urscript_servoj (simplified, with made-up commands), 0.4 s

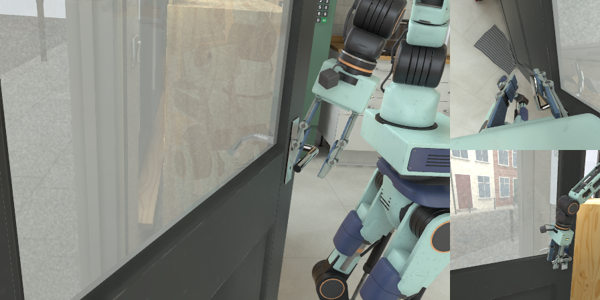R joints -66 14 -17 120 -15 42 0, 344 287 1046, 24 -9 -97, 85 -47 25, 46. Torso joints 416. Camera 580 1059 1355, -9 -93 -36, -100 6 7
servoj([-1.1596, 0.2523, -0.2899, 2.0866, -0.2582, 0.7409, -0.0031])
rq_move(170)
set_torso([0.416])

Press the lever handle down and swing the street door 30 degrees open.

servoj([-1.1520, 0.3404, -0.2498, 1.8796, -0.0771, 0.8660, -0.1642])
rq_move(99)
